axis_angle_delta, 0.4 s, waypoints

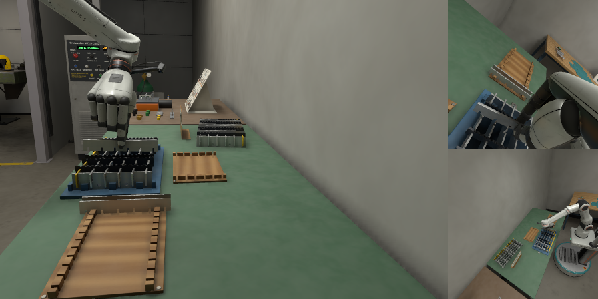R 520 63 120, -7 -5 -100, -24 -97 6, 0, tips 21 56 176, 24 76 178, 9 64 89, -14 61 80, -31 59 72. Base. Camera 482 -863 344, 33 91 -26, 94 -34 2

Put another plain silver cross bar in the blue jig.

position: 0.4 10.1 -0.3; rotation: 0.02 0.91 -0.41 2.4; gripper: 0.0; thumb: 0.2 1.4 -0.5; index: 0.2 -1.5 -0.6; middle: 0.0 0.0 0.0; ring: 0.0 0.1 -0.1; little: 0.1 0.0 0.0
base: 0.0 0.0 0.0
